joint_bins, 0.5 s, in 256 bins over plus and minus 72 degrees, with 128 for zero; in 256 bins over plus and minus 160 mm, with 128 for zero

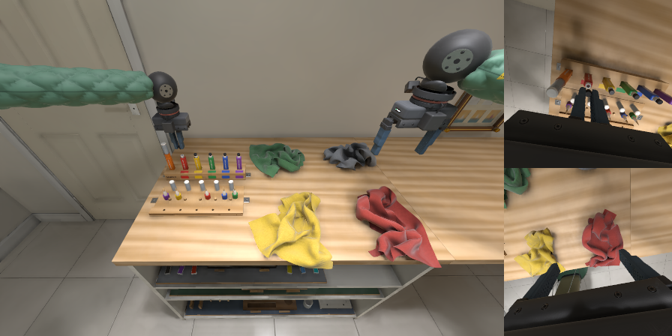R joints 104 78 -84 130 -75 103 -127, 536 -400 260, 0 0 -100, 0 -100 0, 110. L joints 113 50 -114 109 102 -80 -127, 744 254 152, 0 0 -100, -3 -100 0, 10. Torso joints 562. Base. Camera 146 -4 532, 77 -2 -64, -3 -100 0

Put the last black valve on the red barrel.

128 128 128 128 128 128 128 255 124 128 127 129 124 131 129 1 128 128 128 128
